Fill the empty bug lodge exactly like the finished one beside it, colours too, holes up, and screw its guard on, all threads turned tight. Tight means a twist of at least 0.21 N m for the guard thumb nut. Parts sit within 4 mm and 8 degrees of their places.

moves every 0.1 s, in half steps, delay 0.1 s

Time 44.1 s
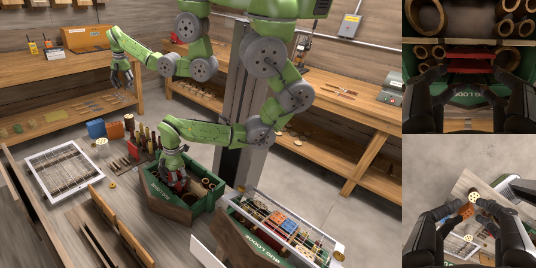C535 R402629540501600500599499486025t518479646i518521647m482521647r482480647e470586509 L481671412500600500572500431074t518546646i518456647m482489641r482510641e558608414

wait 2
Lt500488499i500518498
Lt500499500i500500501
Lt500501500i500499500m500499500r500501500
Lt500502500i500499500m500498500r500502500
Lt500502500i500499499m500497500r500503500
Lt500502500i500498500m500496500r500504500
Lt500507500i500492500m500484503r500517504
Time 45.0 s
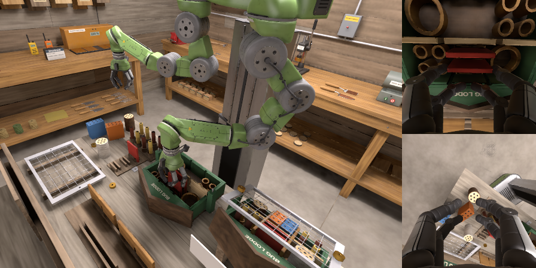C535 R403629540501600500599499487025t518479646i518521647m482521647r482480647e470586509 L481671412500600500572500431079t518549646i518454647m482487641r482512641e558608414

Lt500510500i500490500m500473505r500528505
Lt500506500i500494500m500469504r500531505
Lt500501500i500499500m500477502r500523502
Lt500497500i500502500r500513500
Lt500496500i500504500r500506500
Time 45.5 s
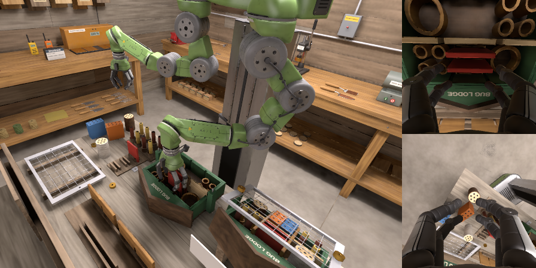C535 R402629540501600500599499487025t518479646i518521647m482521647r482480647e470586509 L481671412500600500572500431096t518557647i518445647m482455647r482544647e558608414

Lt500495500m500498500r500503500
Lt500496500
L503492500m500499500
L503480500
L501456501499498501500
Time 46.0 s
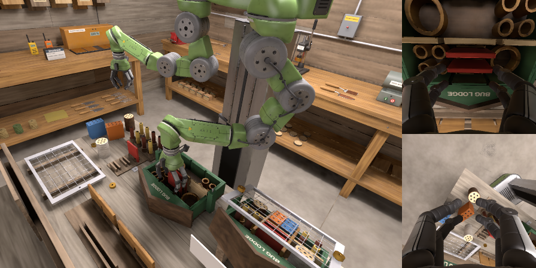C535 R402629540501600500599499487025t518479646i518521647m482521647r482480647e470586509 L481670412500600500572500431086t518551646i518449647m482450647r482550647e558608414

L500428503497498503500
L481426520496500504500
L447448549494500505500
L419472575494500505500t500502500i500498500m500497500r500503500
L409488584494500505500
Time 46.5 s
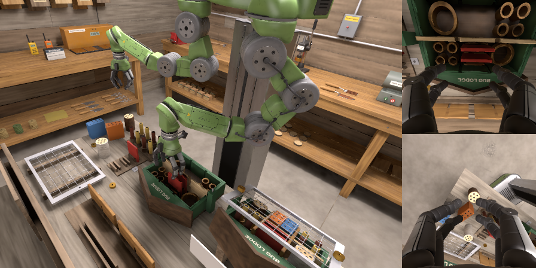C535 R403629540500600500599500486025t518479646i518521647m482521647r482480647e470586509 L476656417497600496573500431086t518551646i518449647m482450647r482550647e554604413

L408496586494500505500
L406498587495500507500
Re500498500 L409498587497500508500e405500542
L410498586495500510500
L410498586494500508500
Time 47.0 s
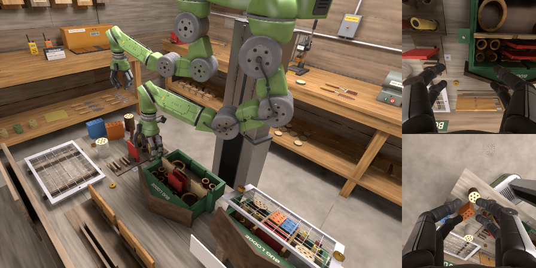C535 R402629540501600500599499487025t518479646i518521647m482521647r482480647e470585509 L451654440492599490573499431089t518553647i518447647m482447647r482553647e528603420

L408496586494500508500
L416510577497500508500
L435532560498500507500
L460544537
L484540515
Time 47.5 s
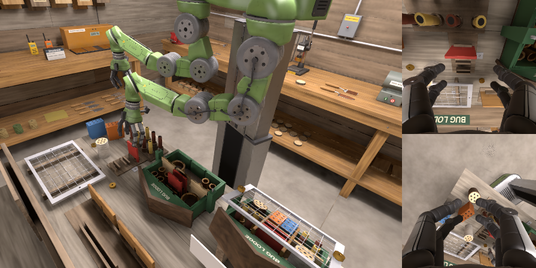C535 R402629540501600500599499487025t518479646i518521647m482521647r482480647e470585509 L428657460487598485573499432090t518553646i518447647m482447647r482553647e505598435

L499528501
L503514497
hold
hold
L500498500
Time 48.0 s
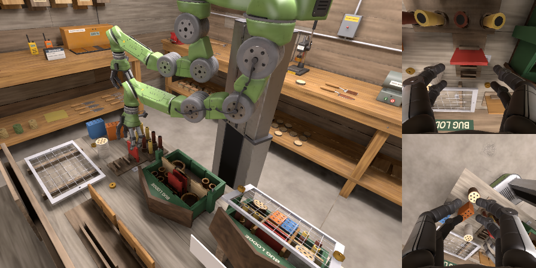C535 R403629540500600500599500487025t518479646i518521647m482521647r482480647e470585509 L426663462486598485573500432090t518553646i518447647m482447647r482553647e503599436

L500498500499500501500
hold
hold
L504498499
hold
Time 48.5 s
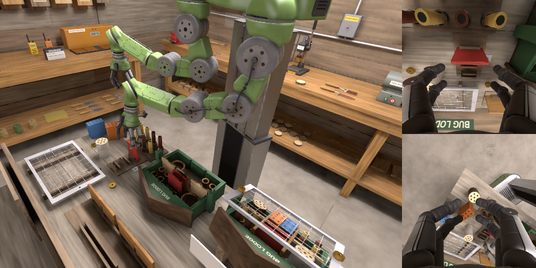C535 R402629540501600500599499486025t518479646i518521647m482521647r482480647e470585509 L425663462486598484573500432090t518553646i518447647m482447647r482553647e503599436

hold
L504498499
hold
hold
hold
L501512499e496488501
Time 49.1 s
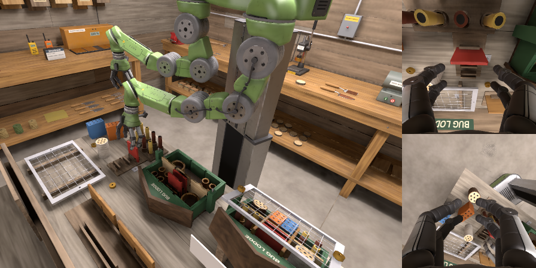C535 R402629540501600500599499487025t518479646i518521647m482521647r482480647e470585509 L426663462486598484573500432090t518553646i518447647m482447647r482553647e503599436

Re499494501 L501526499e496494501
L501530499501502499500
L503530497
L501516499
L504506499
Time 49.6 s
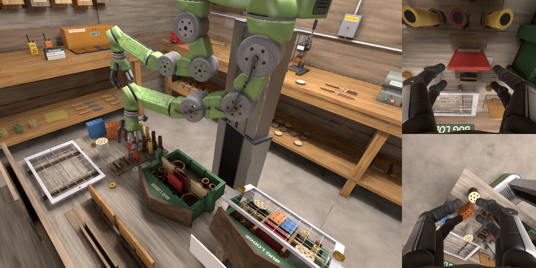C535 R402629540501600500599499486025t518479646i518521647m482521647r482480647e471585509 L426669462486598485572499431090t518553646i518447647m482447647r482553647e502598436

hold
Lt500495500i500502500m500503500r500497500
Lt500490500i500508500m500508500r500492500
Lt500488500i500512500m500512500r500488500
Li500512500m500512500r500488500
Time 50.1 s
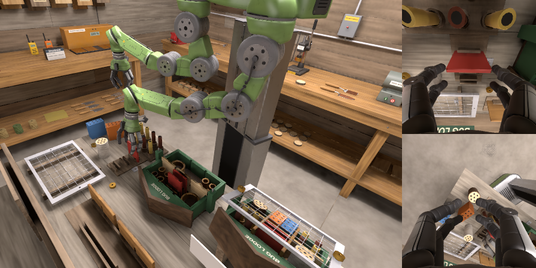C535 R402629540501600500599499486025t518479646i518521647m482521647r482480647e471585509 L426670462486598485572500431082t518548647i518450647m482450647r482550647e502599436

Lt500506500i500499500m500512500r500488500
Lt500499500i500510500m500507500r500493500
Lt500490499i500520498m500514498r500485498
Lt500481498i500529495m500521495r500479495
hold
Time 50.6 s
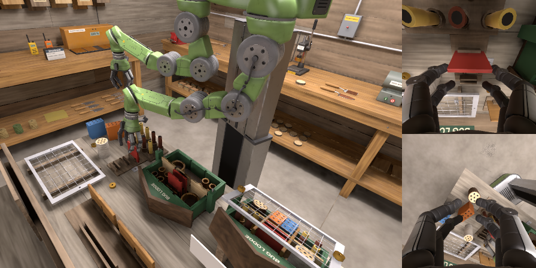C535 R402629540501600500599499487025t518479646i518521647m482521647r482480647e471585509 L426670462486598485572500431075t518547647i518456647m482467646r482533646e502599436

Lt500474496i500534493m500518495r500483495
Lm500510497r500490497
hold
Lm500501500r500499500
L503496500
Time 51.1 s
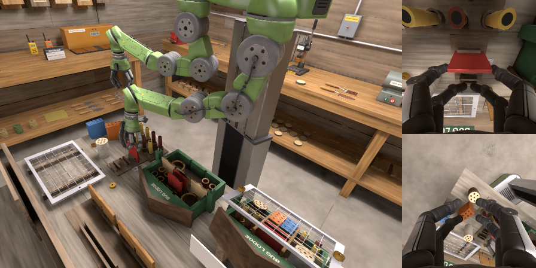C535 R402629540501600500599499487025t518479646i518521647m482521647r482480647e471585509 L426670462486598485572500431074t518546646i518456646m482490640r482510640e502599436

L503484500500500503500
L503468500
L504446499
L501424499
L501404499
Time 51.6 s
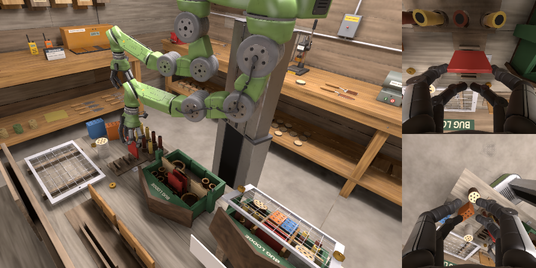C535 R402629540501600500599499487025t518479646i518521647m482521647r482480647e471585509 L426662462485598485572501431074t518546646i518456646m482490641r482510640e504598436

L506394495
L521398478
L540416458
L562448437
L575478422
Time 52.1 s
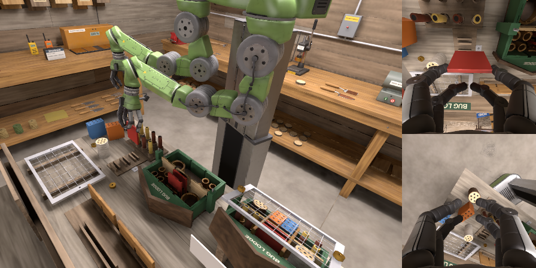C535 R402629540501600500599499486025t518479646i518521647m482521647r482480647e471585509 L431638457484598485572501431074t518546646i518456646m482490641r482510640e508591433

L580496415
L581500414
L580502415
L580502415
L580502415
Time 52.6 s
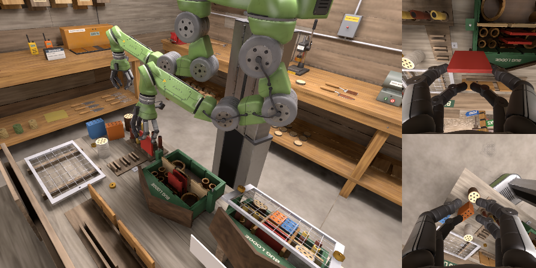C535 R403629540501600500599499487025t518479646i518521647m482521647r482480647e470584509 L451636435484598486572502431074t518546646i518456646m482490641r482510640e529595420

L580502415
L581502414
L580506418
L569528428
L556554443
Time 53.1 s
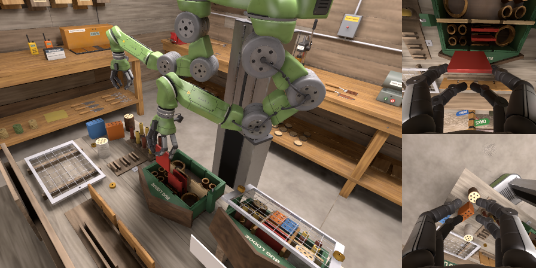C535 R403629540501600500599499486025t518479646i518521647m482521647r482480647e470585509 L471637413484598486572501431074t518546646i518456646m482490641r482510640e553596413

L534576466
L513584488
L503566497
L501542499
L503520500
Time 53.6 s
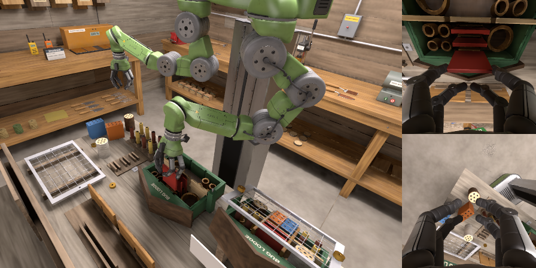C535 R402629540501600500599499486025t518479646i518521647m482521647r482480647e470585509 L477655407485598485572500431074t518546646i518456646m482490641r482510640e562602413

hold
hold
hold
hold
L501506501
L501514501
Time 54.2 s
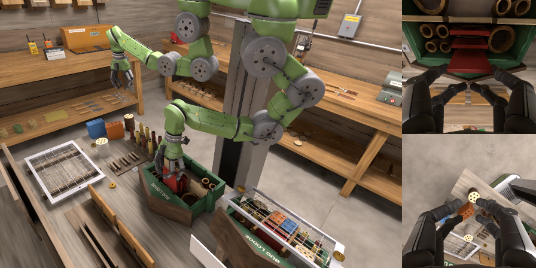C535 R403629540501600500599499487025t518479646i518521647m482521647r482480647e470585509 L477657407485598485572500431074t518546646i518456646m482490641r482510640e563602413

Re500498500 L501516501e497516500
L501514501499500499500e497516500
L503516500e497510500
Re500498500 L503516497e500508500
L503514497
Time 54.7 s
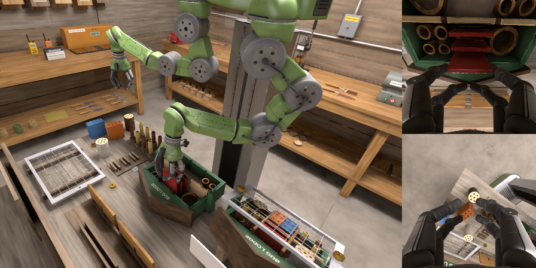C535 R403629540501600500599499486025t518479646i518521647m482521647r482480647e470585509 L477661408486598484572499431074t518546646i518456646m482490641r482510640e562605413

L501512499
L503508500
hold
hold
L501514499e500492500
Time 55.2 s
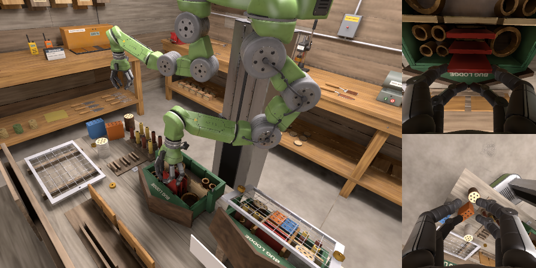C535 R403629540501600500599499486025t518479646i518521647m482521647r482480647e470584509 L477664407486598484572499431074t518546646i518456646m482490641r482510640e562606413

Re500494500 L501526499500498500500e500498500
L503530500
L501524501
L500514500
hold
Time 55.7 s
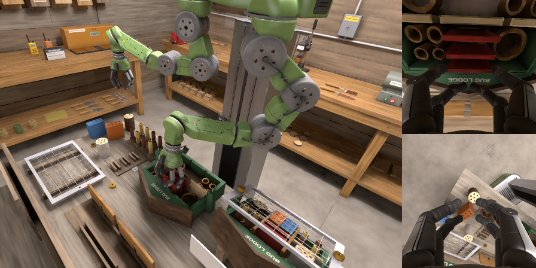C535 R403629540501600500599499487025t518479646i518521647m482521647r482480647e471584509 L477669408486598484573499432074t518546646i518456646m482490641r482510640e562606413

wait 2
Lt500487499i500518498
Lt500501500i500500501
Li500499500m500499500r500501500
Lt500502500i500499500m500498500r500502500
Lt500502500i500499500m500497500r500503500
Lt500502500i500498500m500496501r500504501
Lt500507500i500492500m500483504r500517504
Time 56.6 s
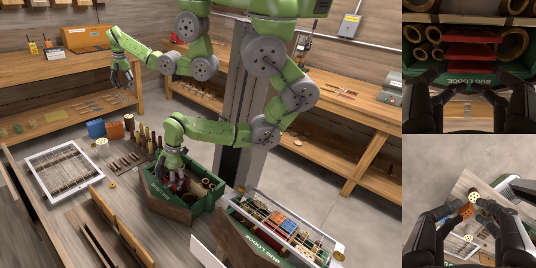C535 R403629540501600500599499487025t518479646i518521647m482521647r482480647e471584509 L477670408486598484573499432079t518549646i518453647m482488641r482512640e562607413

Lt500509500i500490500m500472505r500528505
Lt500506500i500493499m500468504r500532504
Lt500501500i500499500m500477502r500523502
Lt500497501i500502500r500513501
Lt500496500i500504500m500494500
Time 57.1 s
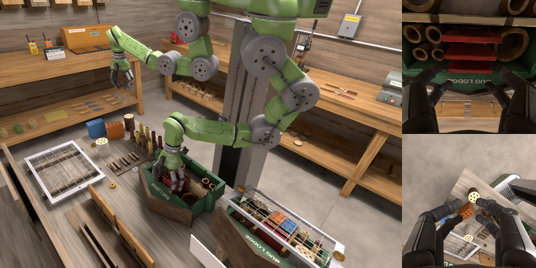C535 R403629540501600500599499487025t518479646i518521647m482521647r482480647e471584509 L477670408486598484573499432096t518557646i518445646m482455646r482545646e562607413

Lt500495500i500504500
Lr500501500
L503492500r500501500
L503480500
L501460499501492499500
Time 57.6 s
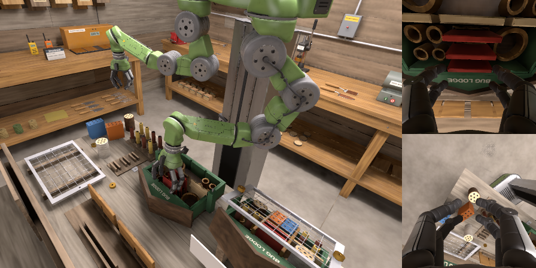C535 R402629540501600500599499487025t518479646i518521647m482521647r482480647e471584509 L477669408486598484573499432086t518551647i518449647m482450647r482550647e562606413

L500440500503476497500
L480436496504460499500
L449452490506448497500
L421470483507440496500t500494500i500506500m500506500r500495500
L407486479509438498500t500489500i500511500m500511500r500490500
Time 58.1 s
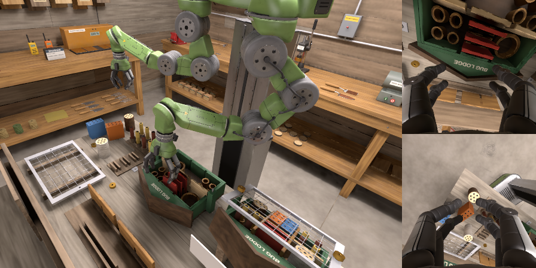C535 R403629540500600500599500486025t518479646i518521647m482521647r482480647e471584509 L470656406493599485591500458085t518551647i518449647m482450647r482550647e553603414

L402496479509440498500t500489500i500512500m500512500r500489500
L403498478508440500500t500493500i500512500m500512500r500489500
L405498479507440502500t500496500i500512500m500512500r500488500
L406498481508438503500t500492500i500512500m500512500r500488500
L406498481508440506500t500488500i500512500m500512500r500488500
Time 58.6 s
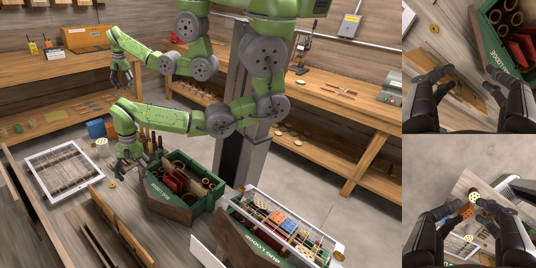C535 R402629540501600500599499487025t518479646i518521647m482521647r482480647e471584509 L444655401503600491599498513055t518538647i518467647m482467647r482534647e522597412

L405500479507440507500t500488500i500512500m500512500r500487500
L405502479507440507500t500488500i500505500m500505500r500494500
L405506479507438507500t500495500i500505500m500505500r500494500
L419522483505448506500t500495500i500503500
L437546485503466506500t500497499i500506499m500505499r500494498
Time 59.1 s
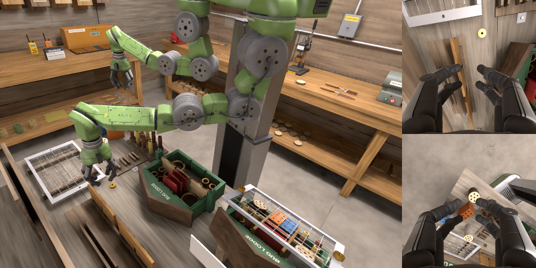C535 R402629540500600500599500486025t518479646i518521647m482521647r482480647e471584509 L418656396502600499577499564027t518522647i518479647m482479647r482521647e496588407

L462556491500484506500t500491497i500514495m500513495r500486495
L485546498t500498499i500503499m500502499r500497499
L500530500t500501501i500496501m500497501r500504501
L504514502500500503500
hold
